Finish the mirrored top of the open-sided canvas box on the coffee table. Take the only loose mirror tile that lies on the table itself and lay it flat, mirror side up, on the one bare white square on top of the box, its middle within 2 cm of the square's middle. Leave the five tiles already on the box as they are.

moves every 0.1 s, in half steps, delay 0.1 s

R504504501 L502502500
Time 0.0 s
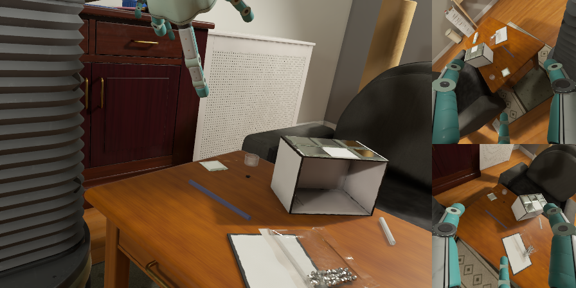C519 R497507389530561573588513454142t500418647i571541647m429541647e497436403 L463501526541561432413504451142t500582647i571459647m429459647e377492567

R504504499
R505506495495496497500 L504502501
R507506489485490492500
R511510482472482487500e502506535
R516512475460470480500e506518553
R522514470447458473500e508534570
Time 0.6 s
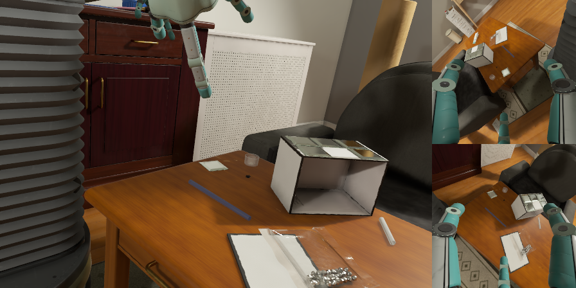C519 R498508388529566570590505458142t500418647i571541647m429541647e498439407 L463501526541561432413504451142t500582647i571459647m429459647e377493567

R528514468436446468500e507546584
R533514467428432466500e505560598
R540514471420418464500e500578609
R546516478418402466500e495594616
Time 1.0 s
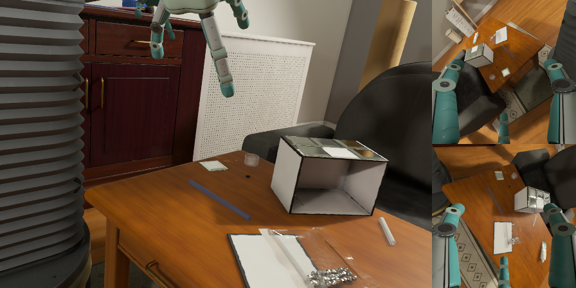C519 R501510382524582553597480487142t500418647i571541647m429541647e500449420 L463501526541561432413504451142t500582647i571459647m429459647e377492567

R552518490415386469500e485608622
R558520506415374476500e475620620
R560526523418362482500e460632622
R560536539424356490500e448638613
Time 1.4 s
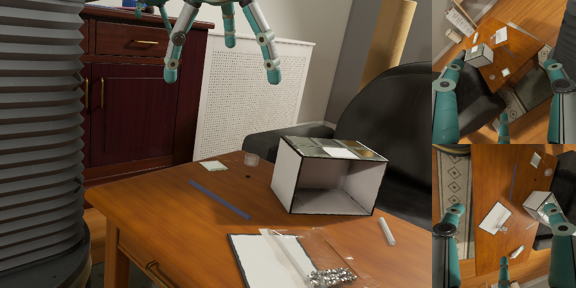C519 R509513380516596524581474553142t500418647i571541647m429541647e497467437 L463501526541561432413504451142t500582647i571459647m429459647e377492567

R556548557431350498500e436642604
R551558572439348506500e424640595
R540572582445350514500e412642586
R530582589453356517500e404636576 L502504499
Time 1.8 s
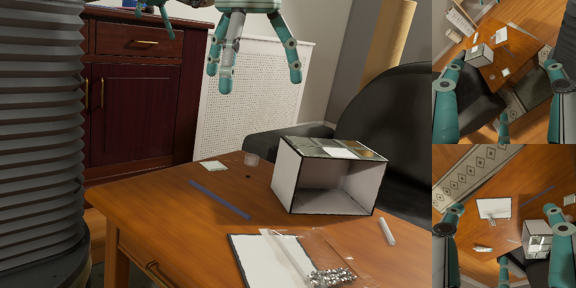C519 R516519387510599496517502598142t500418647i571541647m429541647e487490450 L463501526541561432413504451142t500582647i571459647m429459647e377492567

R519586593460364521500e400624564
R509588593467376525500e401608554
R500586586475390527500e405592545
R492580576482406524500e413576537
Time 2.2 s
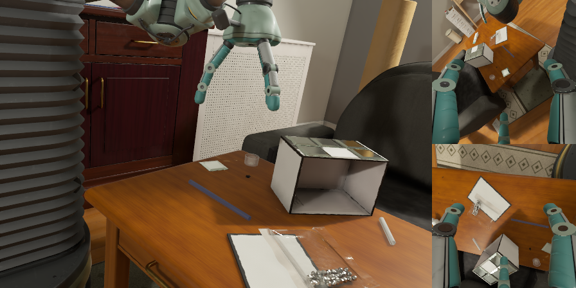C519 R519531401507598480448521583142t500418647i571541647m429541647e473509458 L463501526541561432413504451142t500582647i571459647m429459647e377492567

R488570565487422521500e425560531
R490556551490440516500e438544526
R492540533493460511500e456526522
Re471512518
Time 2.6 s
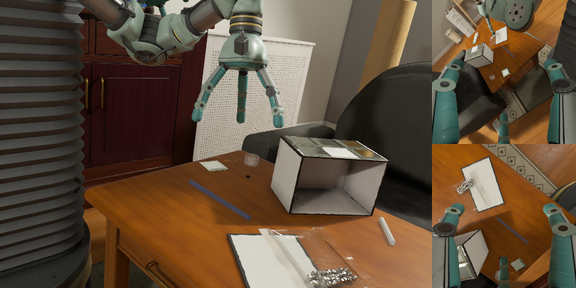C519 R517541410506597475418519553142t500418647i571541647m429541647e464518460 L463501526541561432413504451142t500582647i571459647m429459647e377493567

R500512508499490504500
hold
hold
hold
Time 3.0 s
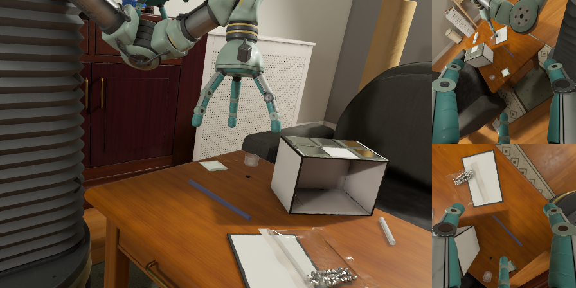C519 R516543412505596474414518548142t500418647i571541647m429541647e463519460 L463501526541561432413504451142t500582647i571459647m429459647e377493567

hold
hold
R504506499
R506508499
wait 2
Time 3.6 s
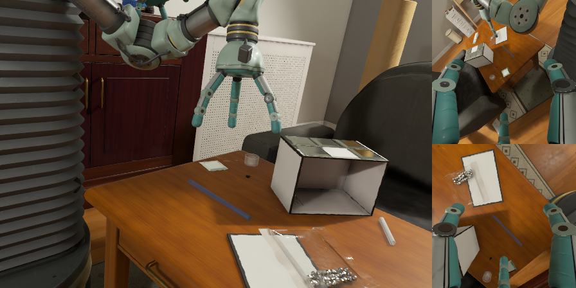C519 R517543412505596474414517548142t500418647i571541647m429541647e463519460 L463501526541561432413504451142t500582647i571459647m429459647e377493567

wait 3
R508502500501500496500
R517498498500498490500
R532494497501496480500
R545490501502492467500e482542473
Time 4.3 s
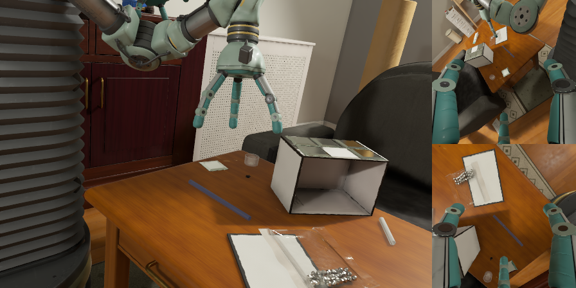C519 R517543412507596474414519548142t500418647i571541647m429541647e463519460 L463501526541561432413504451142t500582647i571459647m429459647e377493567

R556484507502486459500e477558458
R561478519503478451500e472570444
R560472539504468448500e466576436
R553474562506458448500e460580427
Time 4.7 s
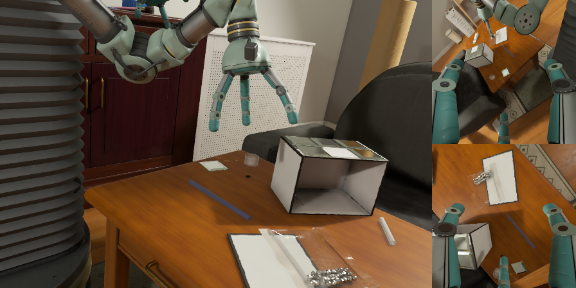C519 R526540413529593477417537542142t500418647i571541647m429541647e461530450 L463501526541561432413504451142t500582647i571459647m429459647e377492567

R536480589507446454500e456580417
R517496611507438463500e452578410
R490518627508432475500e449574405
R464542633507430487500e447566403
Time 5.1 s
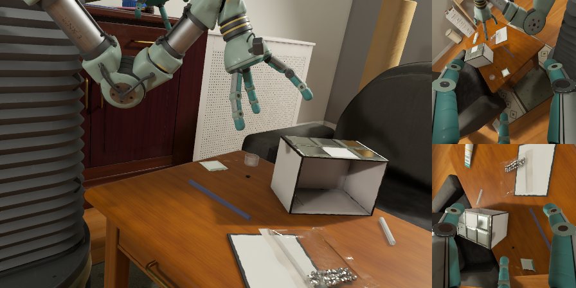C519 R532536424553584488419554524142t500418647i571541647m429541647e457539439 L463501526541561432413504451142t500582647i571459647m429459647e377492567

R440562628506432499500e449558403
R425576614504438509500e452548408
R420578592503448513500e458538418
R426570569503458515500e467528432
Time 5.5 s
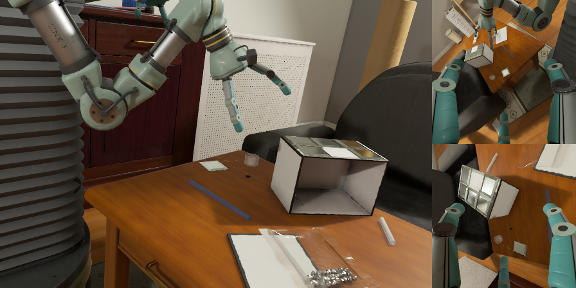C519 R524544446556582512418557494142t500418647i571541647m429541647e448550422 L463501526541561432413504451142t500582647i571459647m429459647e377492567

R444554546501470513500e477518449
R465536525
R485520513
hold
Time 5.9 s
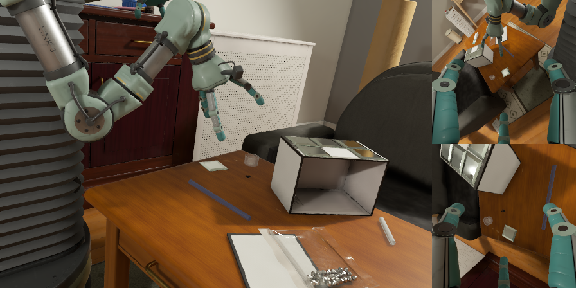C519 R515551453549585520417552481142t500418647i571541647m429541647e445552416 L463501526541561432413504451142t500582647i571459647m429459647e377492567

hold
hold
hold
R504508509500498502500t500502500i499499500m501499500
R504512519500496502500t500510500i491495500m509495500
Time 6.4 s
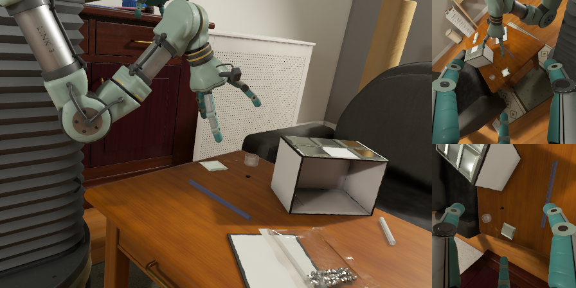C519 R514552454548585521417552481142t500419647i570541647m430541647e445552416 L463501526541561432413504451142t500582647i571459647m429459647e377492567

R502520535498494501500t500512500i490494500m510494500
R501526546498492500500t500510500i491495500m509495500
R500532551496490499500t500507499i491495499m509495499
R500536553496490499500t500506500i491495500m509495500
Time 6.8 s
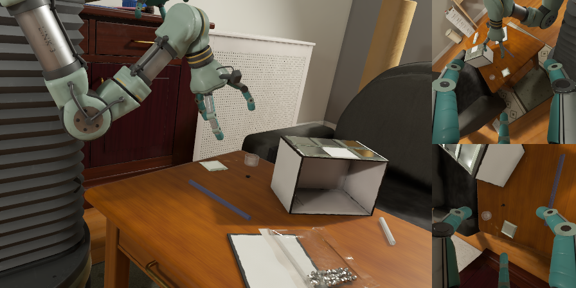C519 R514554459547586521417551478121t500431647i560534647m441534647e444552419 L463501526541561432413504451142t500582647i571459647m429459647e377492567

R500540551496490499500t500505500i490495500m510495500
R498544551496490499500t500506500i490494500m510494500e475504525
R498546549498488500500t500507500i490494500m510494500e477504517
R499550547498488500500t500508500i496498500m504498500e485504505
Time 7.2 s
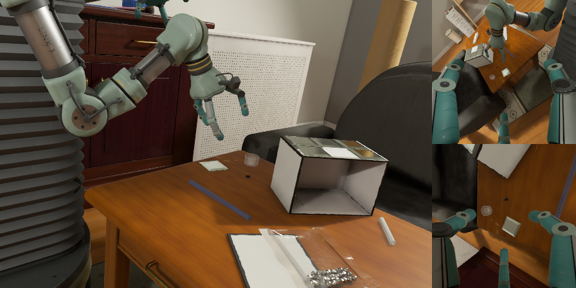C519 R513560467546586522419551472094t500440647i546526647m454526647e440552425 L463501526541561432413504451142t500582647i571459647m429459647e377493567

R499550545498488500500t500508500i496498500m504498500e488504497
R500552543496490499500t500508500i498499500m502499500e488504499
R499554539496490499500t500502500i491495499m509495499e490504498
R501556537496490499500t500499500i499499500m501499500e487504501
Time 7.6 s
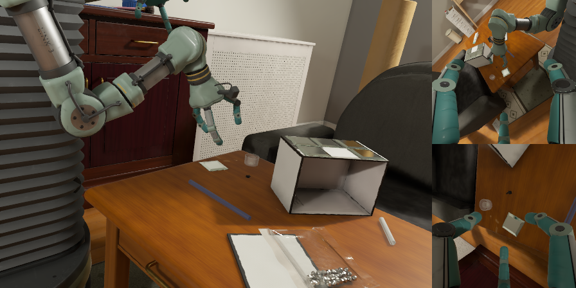C519 R513567474545586523421550466081t500449647i541524647m459524647e439553425 L463501526541561432413504451142t500582647i571459647m429459647e377492567

R502556535498488500500t500504500i496498500m504498500e490504498
R502558533498488500500t500503500i503502500m497502500e489502502
R505560530498488500500e487502503
R506560528498490500500e492502500
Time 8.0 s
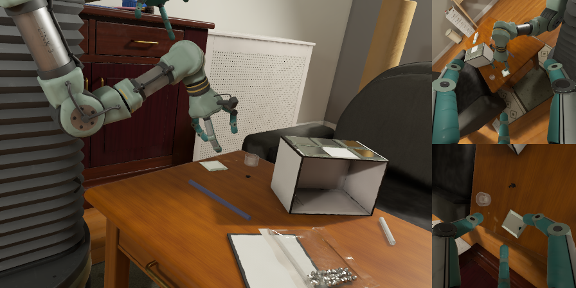C519 R513576479544587525423550461079t500451647i540524646m460524646e438553425 L463501526541561432413504451142t500582647i571459647m429459647e377492567

R507558522498490500500
R508552516498492500500
R508542510498494500500
R507530506
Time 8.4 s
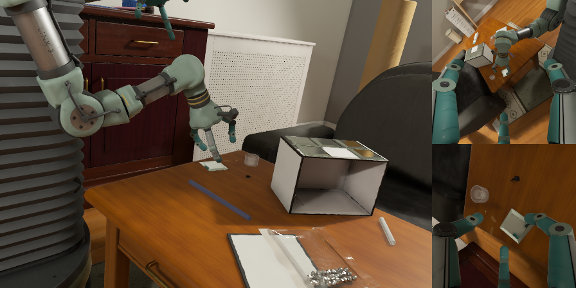C519 R514583482543587525425550457081t500451647i542524646m458524646e438553425 L463501526541561432413504451142t500582647i571459647m429459647e377492567

R505518503
R504512501500498500500
hold
hold
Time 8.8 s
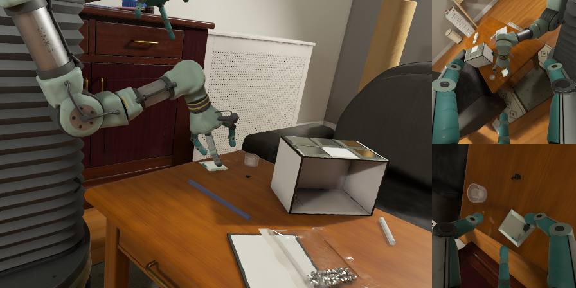C519 R514585483543587526426550456081t500451647i542524646m458524646e437553425 L463501526541561432413504451142t500582647i571459647m429459647e377492567

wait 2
R504504501
R505508503
R507510504
R507514504
R507514504500498500500
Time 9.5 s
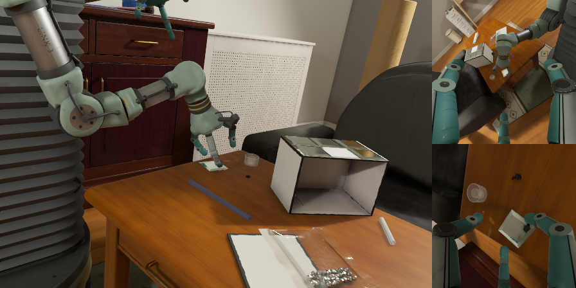C519 R514586483543587526426550455081t500451647i542524646m458524646e438553426 L463501526541561432413504451142t500582647i571459647m429459647e377492567

R505516503
R505514503
R506516501
R504516501
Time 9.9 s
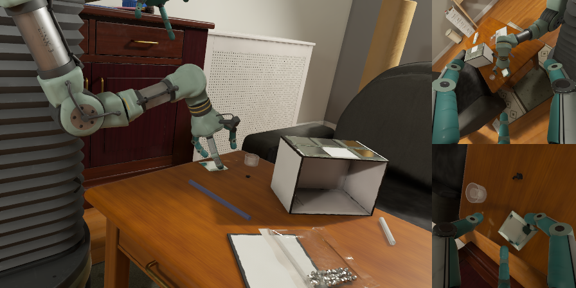C519 R515588483543587526426550455081t500451647i542524646m458524646e438553426 L463501526541561432413504451142t500582647i571459647m429459647e377492567

R504516501
R502514500
R502514500
R502514500
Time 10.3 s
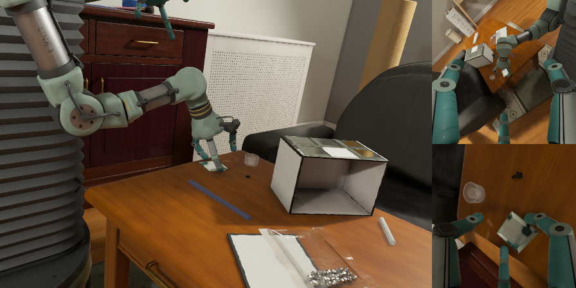C519 R515589484543587526426550455081t500451647i542524646m458524646e437553426 L463501526541561432413504451142t500582647i571459647m429459647e377492567

R502504500
hold
Ri501501501m499501501
hold
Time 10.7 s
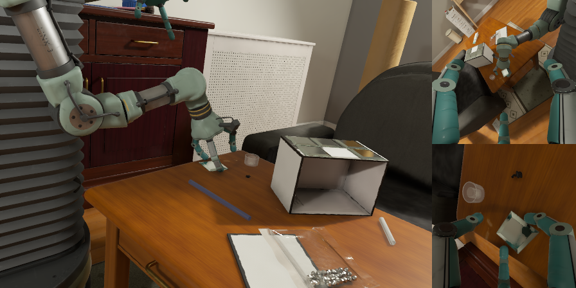C519 R515589484542587526426550455081t500451647i542524646m459524646e437553426 L463501526541561432413504451142t500582647i571459647m429459647e378492567

hold
Rm499501500
Rt500501500i499500500m499500500
Rt500509500i492496500m508495500
R502508500t500512500i490494500m510494500
Rt500501500i498499500m502499500
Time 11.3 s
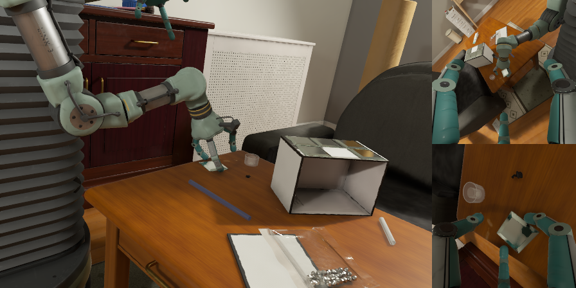C519 R515589484543587526426550455072t500456647i538522647m462522647e437553426 L463501526541561432413504451142t500582647i571459647m429459647e377492567

R500506500t500509498i488493497m511494497
R500506498t500504500i496498500m504498500
R499506498t500511498i488493497m513493497e498504489
Rt500516495i476488491m525487491e499504487
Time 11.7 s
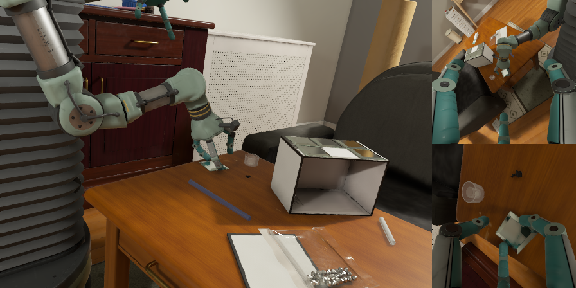C519 R515590484543587526426550455059t500464646i534518647m466518647e437553426 L463501526541561432413504451142t500582647i571459647m429459647e377492567

R499506498t500518493i471486488m529486488
Rt500492502i497503500m503503500
Ri498505501m503508501
Ri497506501m504509501
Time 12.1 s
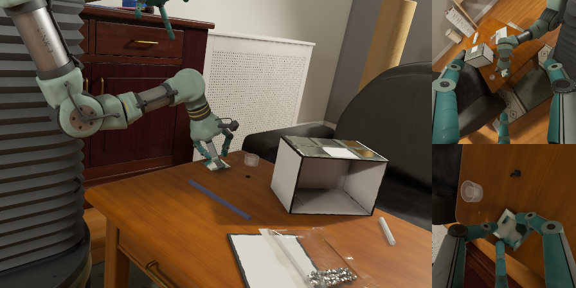C519 R515590483543587526426550455047t500477642i534511646m466511646e438553425 L463501526541561432413504451142t500582647i571459647m429459647e377493567

Ri495505500m504505500
Ri494505499m504504499
Rm505504499
Ri493503499
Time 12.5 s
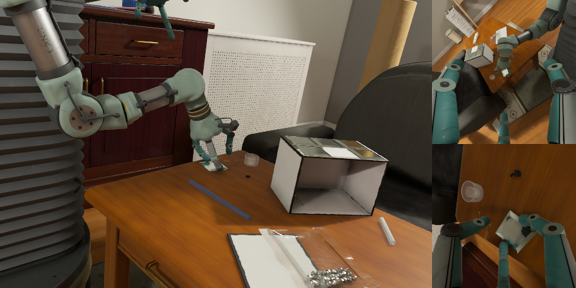C519 R515590483543586526426550455060t500464646i534519647m466519647e438553425 L463501526541561432413504451142t500582647i571459647m429459647e377492567

Rm506502499
Ri492502499m507501499
R502500499m508501499
R502486499
R505454497500502502500i491501498m509500498
R509414496500504500500i491499498
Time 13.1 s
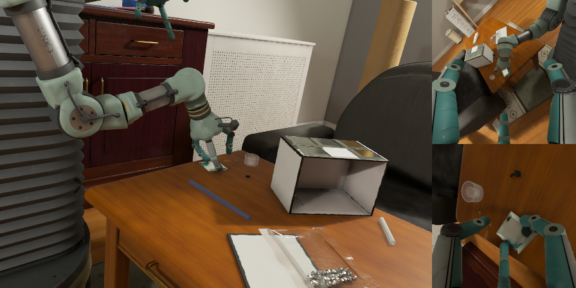C519 R515589483543587526426550455062t500464646i534521647m466521647e438553424 L463501526541561432413504451142t500582647i571459647m429459647e377493567

R518384492500508500500i490498498m510498498
R528370486500512500500i490497498m510497498
R543368475500514502500i489496498m511497498
R557374468500514502500i489496497m512496497e599454489
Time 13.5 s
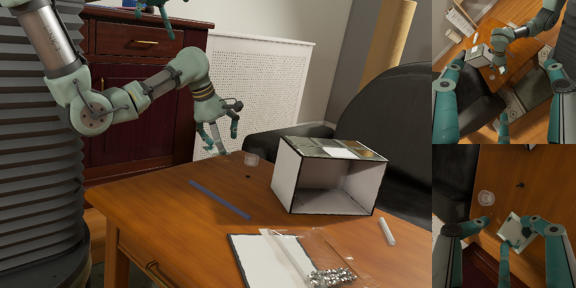C519 R517574482544586525425550457062t500464646i534522647m466521647e444551424 L463501526541561432413504451142t500582647i571459647m429459647e377493567

R574384458500514502500i488496497e605446482
R586398449500514500500i487496497m512496498e604442478
R598414441500514500500m513496497
R608428435500514500500i486496496m514496497
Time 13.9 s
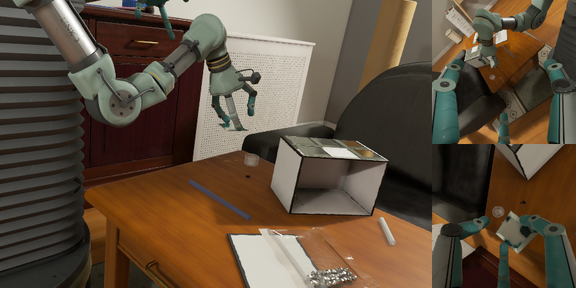C519 R526556476545587521422550463060t500464646i534520647m466519647e459544423 L463501526541561432413504451142t500582647i571459647m429459647e377492567

R615442431500514502500
R620454428500514502500i486496496
R625468425500514500500i485496496m516497496
R625478423500514500500
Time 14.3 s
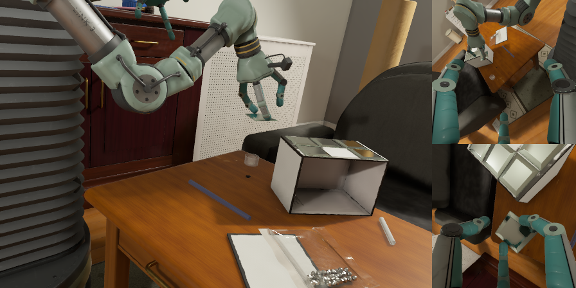C519 R542545466546587518419549469060t500464646i534518647m466518647e471535420 L463501526541561432413504451142t500582647i571459647m429459647e377493567

R628488422500514500500i484497496m517497496
R628494422500516500500t500498500i486498496m515498496
R628504422500516498500t500497500i486499496e545440517
R627514424500516498500m515499496e544434521
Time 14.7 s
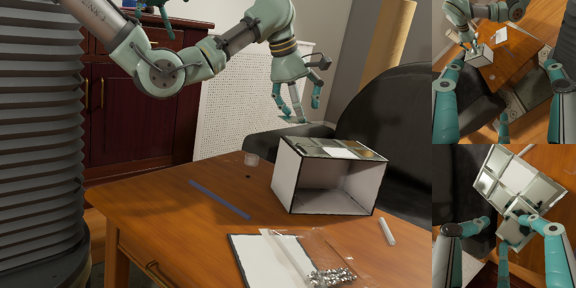C519 R563542453547587514416549476060t500463646i534518647m466518647e482524421 L463501526541561432413504451142t500582647i571459647m429459647e377492567

R618526430500514498500i486499497e541434528
R606536437498512500500i486500497e538434521
R583540452498510500500
R557540468
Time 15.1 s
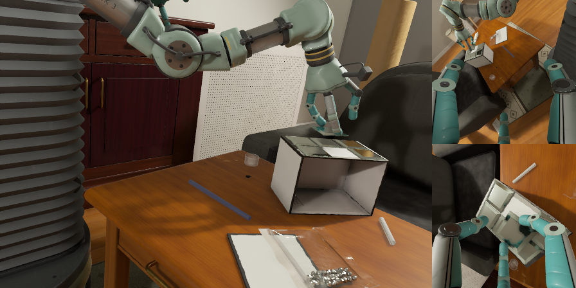C519 R581545443548587511415549482062t500461646i534519647m466519647e489512425 L463501526541561432413504451142t500582647i571459647m429459647e377493567

R535532484m515499496
hold
R511514498i485499497
hold
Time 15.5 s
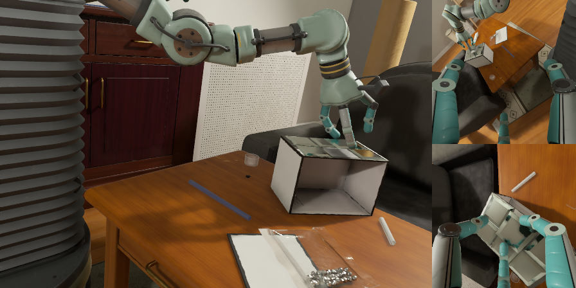C519 R586549440548587509415549483062t500461646i534519647m466520647e491509424 L463501526541561432413504451142t500582647i571459647m429459647e377493567

hold
hold
hold
hold
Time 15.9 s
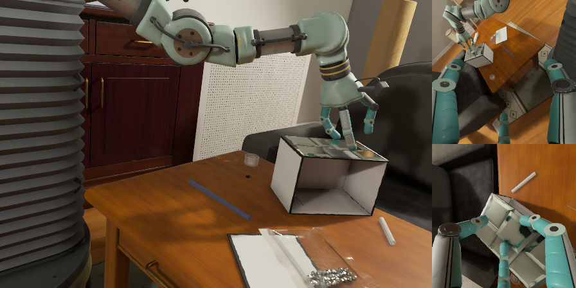C519 R586549440548587509415549484063t500461646i534520647m466520647e491509424 L463501526541561432413504451142t500582647i571459647m429459647e377493567

R507508498t500498500i487499496m512499496
R507512496500500498500m512500496
R508516494i487499497e489516512
R508516494i488499497e488516514
R507516496m512499497e488512514
R507516496
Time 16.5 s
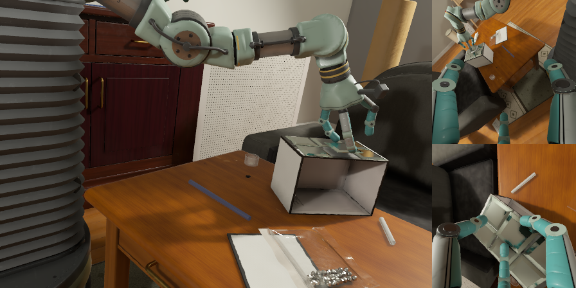C519 R586551439549586510415550484065t500459646i534521646m466521646e490510425 L463501526541561432413504451142t500582647i571459647m429459647e377493567

Ri489499498m511498498
R506512499t500495500i493501498m507500498
Rt500494501i495503499m505502499
Ri497503499m503502499
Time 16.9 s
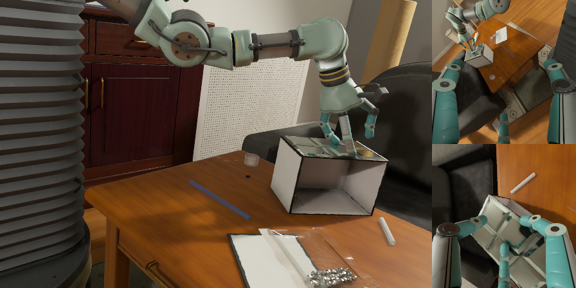C519 R586552438549586510415550484067t500456646i534522646m466522646e490510425 L463501526541561432413504451142t500582647i571459647m429459647e377492567

Rt500498500i498502499m502501499
Ri499501500m501501500
Ri500501500m500500501
Ri501500500m498500501
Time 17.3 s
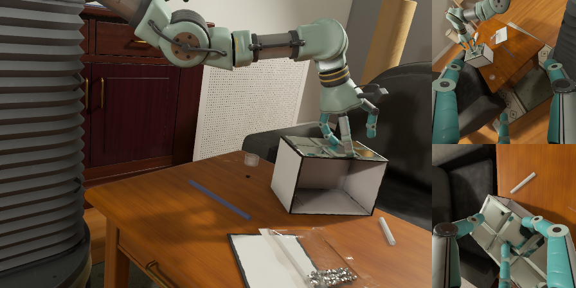C519 R586552439549586510415550484071t500453647i534525646m465524645e490510425 L463501526541561432413504451142t500582647i571459647m429459647e377493567

Ri504499500m496500500
Ri506499500m495500500
Ri505499501m496500500
hold
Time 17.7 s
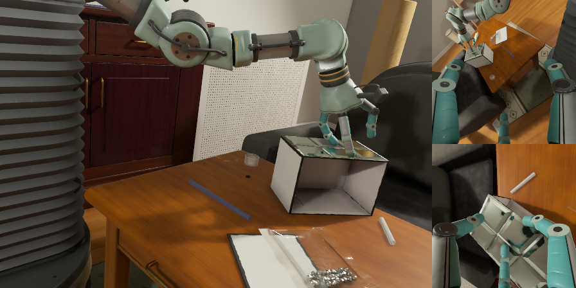C519 R586552439549586510415550484075t500453647i538524646m462524646e490510425 L463501526541561432413504451142t500582647i571459647m429459647e377493567

Rm498500500
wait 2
R504494499
R502478499500500498500t500496500i504502500m496502501
R492448498501500496500t500487500i511506500m489506501
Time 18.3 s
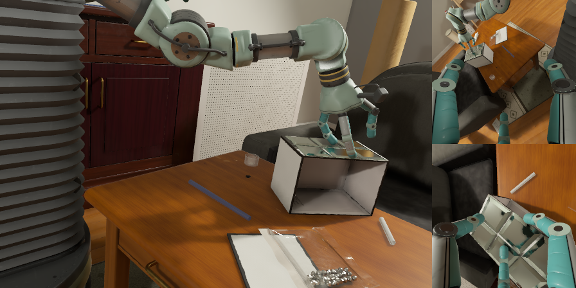C519 R586552438549586510415550484078t500453646i541524647m459524646e490510425 L463501526541561432413504451142t500582647i571459647m429459647e377492567

R481420495501500494500t500480500i518510500m483510500
R465400494502500492500t500478500i521512499m479512499
R451394490502500492500t500480500i520512499m480512499
R439398487502500492500t500486500
